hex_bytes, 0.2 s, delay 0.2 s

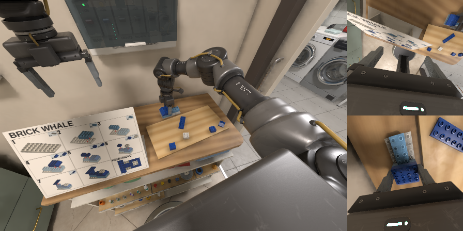R -39 555 562, 0 100 0, 40 0 -92, 62. L -274 196 289, 0 100 0, 91 0 41, 110. Head -24 48. Camera 598, 0 74 67, 100 0 0

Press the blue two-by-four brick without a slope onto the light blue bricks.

801800800800800800551800801800800800800000800800
